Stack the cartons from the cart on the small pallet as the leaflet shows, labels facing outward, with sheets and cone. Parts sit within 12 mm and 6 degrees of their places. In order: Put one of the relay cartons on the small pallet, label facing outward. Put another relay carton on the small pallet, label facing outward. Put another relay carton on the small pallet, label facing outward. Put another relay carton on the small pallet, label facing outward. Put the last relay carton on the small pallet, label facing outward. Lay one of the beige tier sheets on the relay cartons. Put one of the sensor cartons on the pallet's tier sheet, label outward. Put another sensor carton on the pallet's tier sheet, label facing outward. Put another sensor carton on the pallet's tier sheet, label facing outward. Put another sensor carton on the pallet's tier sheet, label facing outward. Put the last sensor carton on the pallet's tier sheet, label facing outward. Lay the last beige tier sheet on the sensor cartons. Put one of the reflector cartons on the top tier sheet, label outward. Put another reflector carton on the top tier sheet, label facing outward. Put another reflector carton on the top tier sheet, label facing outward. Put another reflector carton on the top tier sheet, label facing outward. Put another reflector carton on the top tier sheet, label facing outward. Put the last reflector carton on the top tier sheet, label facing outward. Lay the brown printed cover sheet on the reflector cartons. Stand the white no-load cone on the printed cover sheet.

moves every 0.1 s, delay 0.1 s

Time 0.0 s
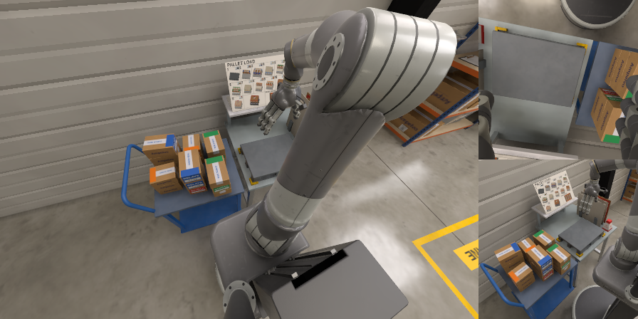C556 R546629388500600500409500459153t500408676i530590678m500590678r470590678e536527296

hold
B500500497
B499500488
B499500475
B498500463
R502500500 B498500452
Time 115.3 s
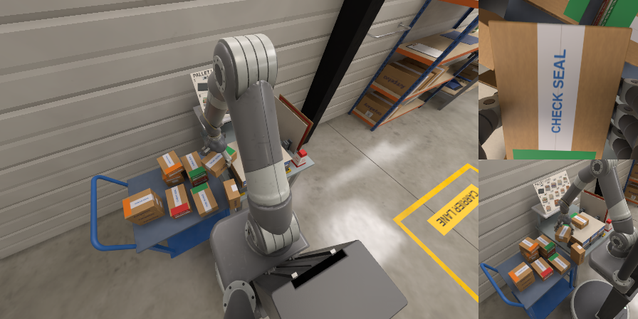C556 R471688379501600500419501559109t500431676i530563679m500563678r470563678e502541326

R518498526500462500500
R519499527501462500500
R518502526501463500500
R516510523500467500500
R514518520500472500500
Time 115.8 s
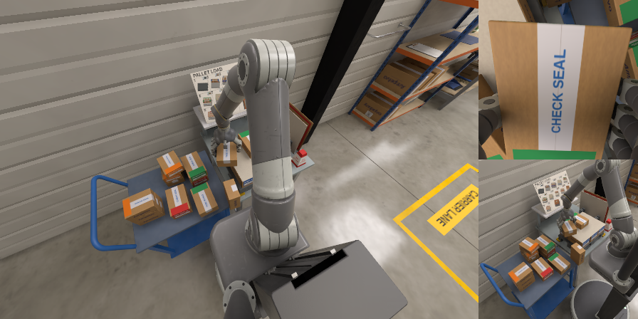C556 R481688394501600500401501490109t500431676i530563679m500563678r470563678e513546335

R510522515500480500500
R506521509501487500500
R503516504501493500500
R501509500
hold
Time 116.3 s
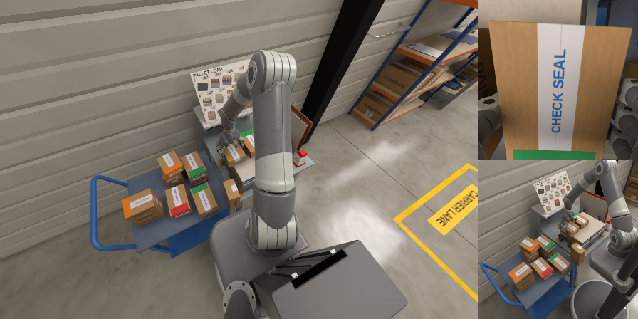C556 R486700401501600500410501456109t500431676i530563679m500563678r470563678e517555345

R500499499
hold
hold
R500500500500499500500t500516501i500489500m500489500r500489500
Rt500506500i500496500m500496500r500496500
Rt500499500i500501500m500501500r500501500
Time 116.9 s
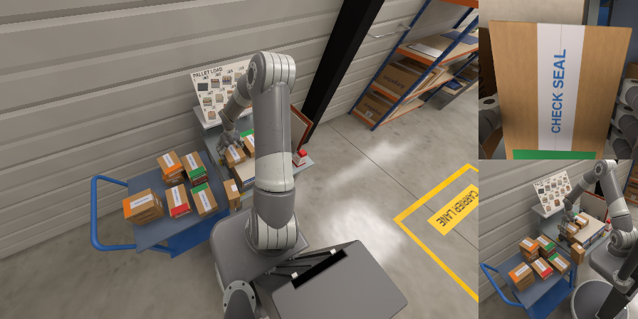C556 R486701401500600501411500455109t500431676i530563679m500563678r470563678e517556346

Rt500498500i500502500m500502500r500502500
Rt500498500i500503500m500503500r500503500
Rt500497500i500504500m500504500r500504500
Rt500495500i500507500m500507500r500507500
hold
Rt500498500
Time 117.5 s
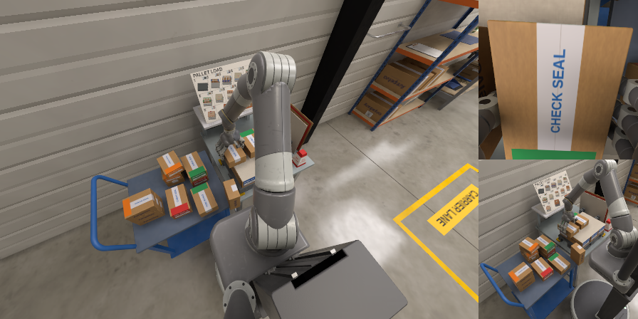C556 R486701401500600500411500455123t500424676i530570679m500570678r470570678e517556346

Rt500501500r500501500
Rt500502500
R499498500501500498500
R499496500502500496500
R499494500503500493500
R500491500505500490500
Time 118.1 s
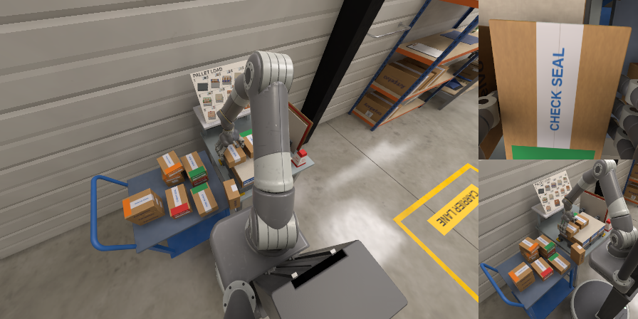C556 R486700401503600502411504455124t500425676i530572679m500572678r470572678e515555345

R499489500506500488500
R498488500506500487500
R500491501505500490500
R502494502504500493500
R508497504502500496500
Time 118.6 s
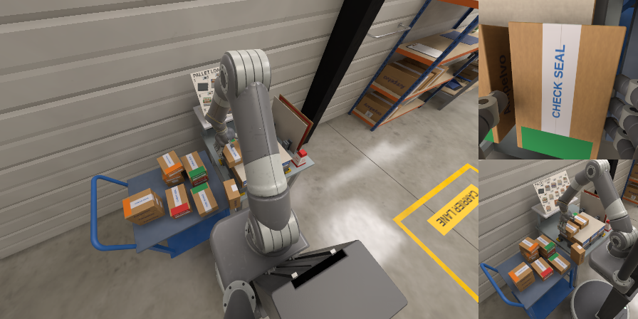C556 R486695401522597511414525456124t500425676i530572678m500572678r470572678e501551338

R511498505
R513499506
R512500506i500498500m500498500
R510500505
R507500504r500498500
